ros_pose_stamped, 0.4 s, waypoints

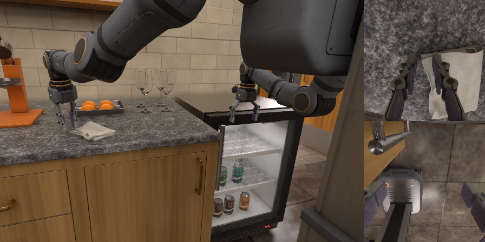R 532 -216 875, 0 0 -100, 0 -100 0, 106. L 609 488 893, 14 -3 -99, 47 -88 9, 24. Camera -249 369 1159, 89 -34 -30, -34 -94 3
right_pose: {position: {x: 0.5318, y: -0.2160, z: 0.8752}, orientation: {x: 1.000, y: 0.000, z: -0.001, w: 0.001}}
right_gripper: {position: 0.1059}
left_pose: {position: {x: 0.6092, y: 0.4876, z: 0.8931}, orientation: {x: 0.968, y: 0.242, z: 0.063, w: 0.030}}
left_gripper: {position: 0.0241}

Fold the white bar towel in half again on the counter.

right_pose: {position: {x: 0.5316, y: -0.2163, z: 0.8754}, orientation: {x: 1.000, y: 0.000, z: -0.001, w: 0.001}}
left_pose: {position: {x: 0.6074, y: 0.4918, z: 0.8779}, orientation: {x: 0.967, y: 0.243, z: 0.068, w: 0.027}}
left_gripper: {position: 0.0000}
